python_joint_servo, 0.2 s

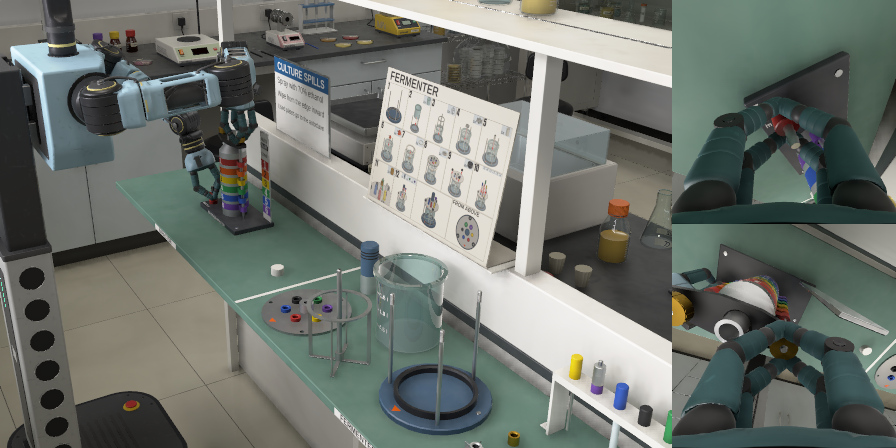R joints 95 12 -93 81 -85 89 -42, 480 12 247, 0 -1 -100, 37 -93 1, 0, tips 20 -3 129, 19 3 129, -19 4 131, -19 -1 128. L joints 78 53 -112 107 -110 42 39, 450 160 40, 18 -29 -94, 90 -34 28, 0, tips 19 0 127, 19 -6 131, -19 -2 130, -19 7 131. Torso joints 758. Base. Camera -371 -1920 925, 47 79 -41, 86 -51 0
right.servo_j([1.664, 0.201, -1.617, 1.416, -1.483, 1.561, -0.738])
right.gripper.move(0.000)
right.move_thumb(0.020, -0.003, 0.129)
right.move_index(0.019, 0.003, 0.129)
right.move_middle(-0.019, 0.004, 0.131)
right.move_ring(-0.019, -0.001, 0.128)
left.servo_j([1.366, 0.918, -1.963, 1.865, -1.912, 0.740, 0.683])
left.gripper.move(0.000)
left.move_thumb(0.019, 0.000, 0.127)
left.move_index(0.019, -0.006, 0.131)
left.move_middle(-0.019, -0.002, 0.130)
left.move_ring(-0.019, 0.007, 0.131)
torso.move(0.758)
base.move(0.000, 0.000, 0.000)

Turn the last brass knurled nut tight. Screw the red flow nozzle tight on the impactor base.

right.servo_j([1.674, 0.205, -1.629, 1.422, -1.470, 1.550, -0.074])
right.move_thumb(0.019, 0.022, 0.111)
right.move_index(0.019, -0.032, 0.098)
right.move_middle(-0.019, -0.035, 0.097)
right.move_ring(-0.019, 0.032, 0.099)
left.servo_j([1.431, 0.899, -2.045, 1.865, -1.903, 0.694, 0.058])
left.move_thumb(0.019, -0.020, 0.113)
left.move_index(0.019, 0.035, 0.096)
left.move_middle(-0.019, 0.035, 0.097)
left.move_ring(-0.019, -0.034, 0.097)
torso.move(0.759)
